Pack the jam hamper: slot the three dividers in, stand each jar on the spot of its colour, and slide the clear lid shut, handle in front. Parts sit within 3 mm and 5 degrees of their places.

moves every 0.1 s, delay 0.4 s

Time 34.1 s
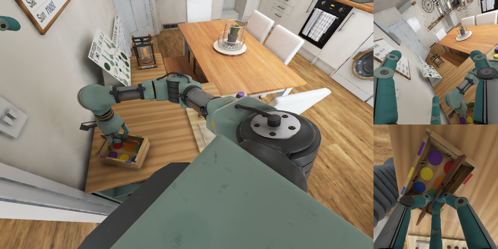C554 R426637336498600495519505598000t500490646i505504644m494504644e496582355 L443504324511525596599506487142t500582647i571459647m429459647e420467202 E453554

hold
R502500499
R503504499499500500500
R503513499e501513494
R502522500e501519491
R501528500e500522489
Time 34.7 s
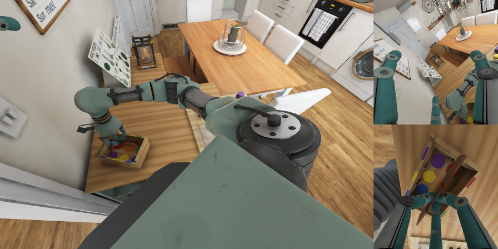C554 R425637334498600495520506598000t500490646i505504644m494504644e495583354 L443504324511525596599506487142t500582647i571459647m429459647e420467202 E453554

R501529499e500520489
R501527499e500518490
R501524499e500516490
R501523499
R501521499
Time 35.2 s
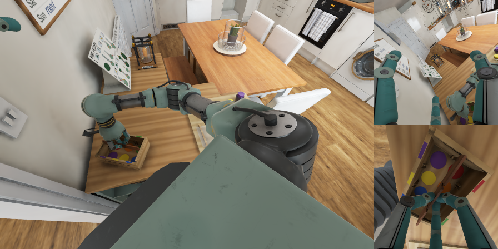C554 R426646335498600494520507598000t500490646i505504644m494504644e496588352 L443504324511525596599506487142t500582647i571459647m429459647e420467202 E453554

R501517499
R500512499
R501507499
R501503499
R501500500
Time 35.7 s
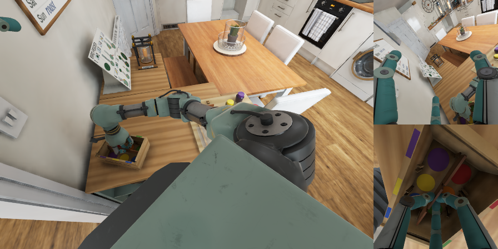C554 R426658335498600494520507598000t500490646i505504644m494504644e497596348 L443505324511525596599506487142t500582647i571459647m429459647e420467203 E453554

Rt500510495i490493493m510493493
R501499500t500503498i496497498m504498498
Rt500499500i501500500m499500500
R501499500t500498500i502501500m498501500
Rt500497500i503502500m497502500
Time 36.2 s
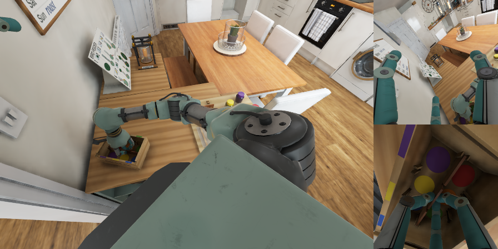C554 R426661335498600494520506598000t500490646i505504644m494504644e497598347 L443505324511525596599506487142t500582647i571459647m429459647e420467203 E453554

hold
hold
Ri503501501m498501501
Rt500499500i504501501m497501501
Ri505501501m496501501
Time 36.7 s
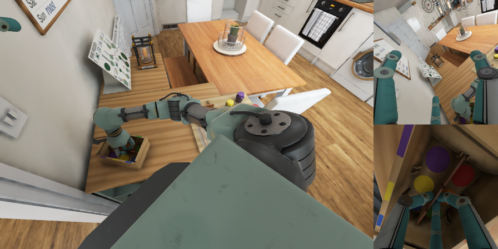C554 R426661335498600494520506598007t500486646i508506645m491506645e497598347 L443505324511525596599506487142t500582647i571459647m429459647e420467203 E453554

Ri504501501
Rt500499501m498501501
hold
hold
R501487499
R501473499
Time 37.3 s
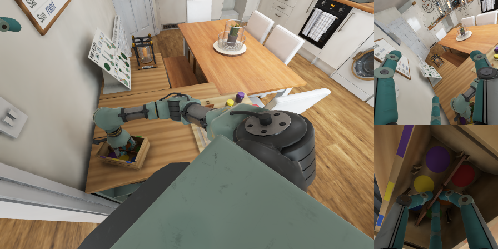C554 R426661335498600494520506598016t500484647i514508646m486508646e497598347 L443505324511525596599506487142t500582647i571459647m429459647e420467203 E453554

R501455501
R503448504t500496500i504502501m496502500
R510456519502501499500t500491500i508505501m492504500
R519473534504501498500e513481517
R521489538505501498500i505503500e517492512
R518497531504500498500
R511500518
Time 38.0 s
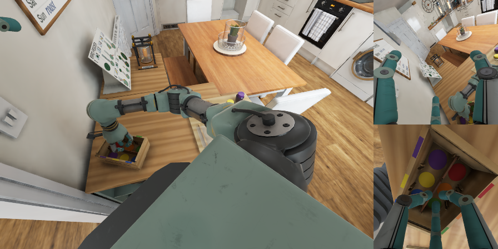C554 R426648335498600494520506598017t500483647i514508646m486508647e497590352 L443505324511525596599506487142t500582647i571459647m429459647e420467203 E453554

hold
hold
hold
hold
R500505499
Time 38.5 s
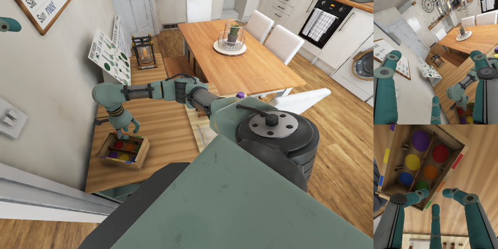C554 R433642349500600500521500598034t500475647i521512647m478512647e503585357 L443505324511525596599506487142t500582647i571459647m429459647e420467202 E453554

R500511500501500501500
R500516500
R500516500t500505500i496498500m504498500
R500513498t500512500i490494500m510494500
R500510498t500509496i489494495m511494495
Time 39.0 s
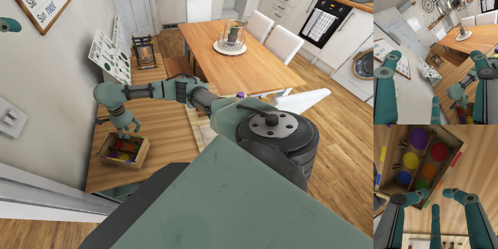C554 R434643350500600500521500598034t500475647i521512647m478512647e503585357 L443505324511525596599506487142t500582647i571459647m429459647e420467203 E453554

R500505498t500503500i497498500m502499500
R501503499t500502499i497498499m503499499
Rt500515494i484490491m516491491
Rt500526485i470482477m530482477
Rt500530479i467480469m532480470
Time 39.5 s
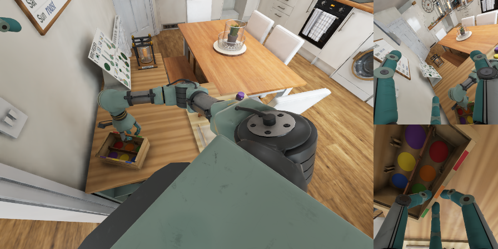C554 R433650350500600501521500598014t500484645i513508645m487508645e504590355 L443505324511525596599506487142t500582647i571459647m429459647e420467203 E453554

Rt500528481i476482477m523483479
Rt500526483i476483478m523484479
Rt500524485i478484480m522484481
R501498501500499500500t500523486i479484481m521485482
R501498505500497500500i479485482m520485483
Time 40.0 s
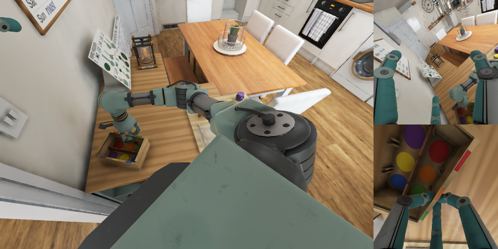C554 R433651350500600500521500598003t500487645i505506642m495506642e504590355 L443505324511525596599506487142t500582647i571459647m429459647e420467202 E453554

R501498512500494500500t500522487i480485483
R501498518500492500500m519486484
R500498522500490500500
R500498523500489500500t500521488i481486484m519486485
R499498524501489500500
R498498524501489500500m518487486
R497498523501489500500i482487485
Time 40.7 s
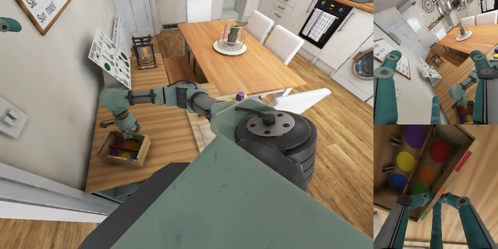C554 R433651353500600500515500599003t500487645i505506643m495506642e504590355 L443505324511525596599506487142t500582647i571459647m429459647e420467203 E453554

R497498520501490500500t500520488
R497498516500492500500i483487486m517487487
R498498511500495500500t500515492i487490490m513490490
R499498506t500505498i495496497m505497497
Rt500499500i501500500m499500500
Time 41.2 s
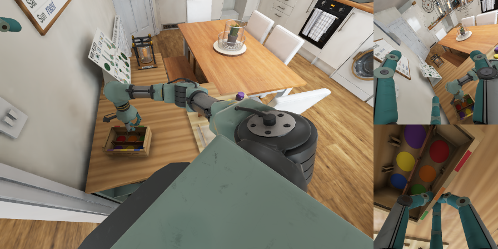C554 R433651364500600500497500600004t500487645i505506643m495506642e503589355 L443505324511525596599506487142t500582647i571459647m429459647e420467203 E453554

Rt500498500i502501500m498501500
Rt500498500i503502500m497502500
Rt500498500
Rt500498499i502501500m498501500
hold
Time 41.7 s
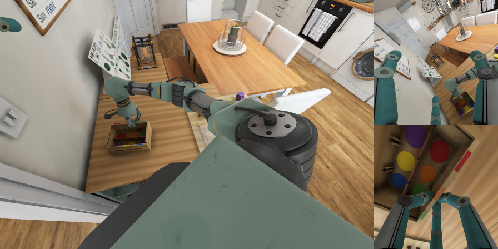C554 R431651369500600500490500599006t500485646i506506643m494506643e501588355 L443505324511525596599506487142t500582647i571459647m429459647e420467202 E453554

Rt500498500i505502502m495501502
Rt500498501i507502503m494502503
Ri507502503m493502503
Ri505501502m495502502
R501498500i503501501
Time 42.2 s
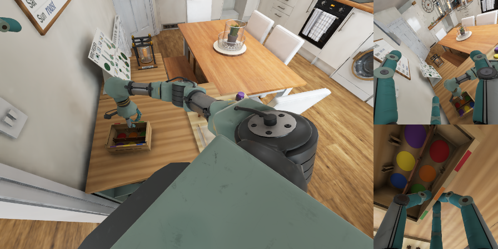C554 R431651369500600500490500599013t500482645i509508643m491508643e501588355 L443505324511525596599506487142t500582647i571459647m429459647e420467202 E453554

R501497500t500499500
R501494500
R501489499i501500500m499500500
R500484499
R500481499
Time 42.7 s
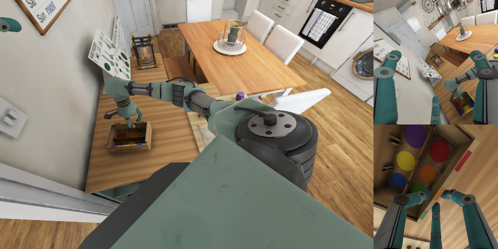C554 R432651369500600500490500599024t500480646i517510646m483510646e501588355 L443505324511525596599506487142t500582647i571459647m429459647e420467202 E453554

R501481499
R501486498
hold
hold
hold
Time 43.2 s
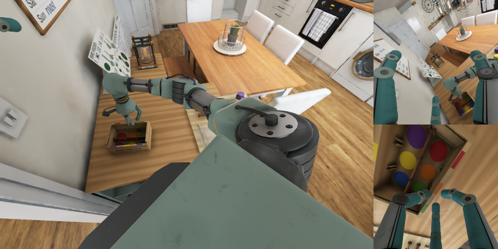C554 R431645370500600500490500599026t500479646i518510647m482510646e501585356 L443505324511525596599506487142t500582647i571459647m429459647e420467202 E453554

R512492503500499500500i499499500
R526486509t500504499i495497498m504497498
R543481516501498500500t500499500i499500500m499500500
R553479519500498500500t500504498i494497497m505497498e549494517
R560482521500498500500t500499501i502501501m499501502
R562486522500498500500m499501501
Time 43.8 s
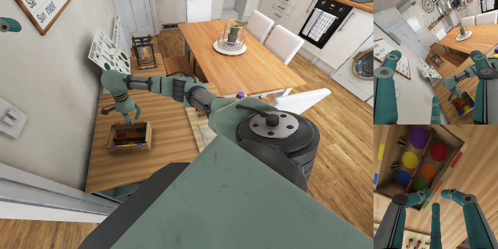C554 R432643370500600500489500599026t500479646i518510647m482510646e502584357 L443505324511525596599506487142t500582647i571459647m429459647e420467202 E453554

R562492522500498500500
R561495522500498500500
R561498522499498500500
R562500522500497499500
R562501523
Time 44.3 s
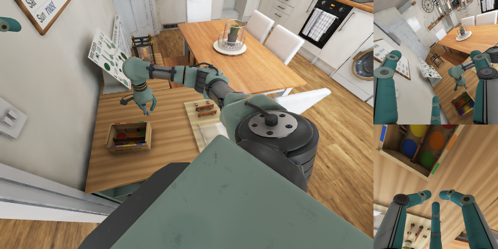C554 R455635378500600501486499599022t500480646i515509646m484509646e525580365 L444505324511525596599506487142t500582647i571459647m429459647e420467202 E453554

R562502522500498499500
R562502523500498500500
R562505522500498500500e542494490
R561509522500498500500
R559514521500498500500
